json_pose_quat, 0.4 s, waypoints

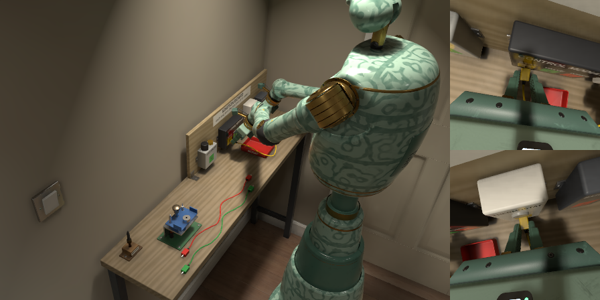R 578 -242 926, 49 7 -87, 16 -99 1, 17. L 537 -15 928, 53 8 -85, 16 -99 0, 23. Base. Camera -382 1203 1982, 51 -63 -59, -77 -64 2
{"right": {"position": [0.578, -0.242, 0.926], "rotation": [0.016, -0.964, -0.081, -0.253], "gripper": 0.017}, "left": {"position": [0.537, -0.015, 0.928], "rotation": [0.020, -0.958, -0.076, -0.277], "gripper": 0.023}, "base": [0.000, 0.000, 0.000]}

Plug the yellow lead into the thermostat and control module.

{"right": {"rotation": [0.016, -0.964, -0.081, -0.254], "gripper": 0.000}, "left": {"position": [0.534, -0.015, 0.924], "rotation": [0.018, -0.963, -0.076, -0.259]}}
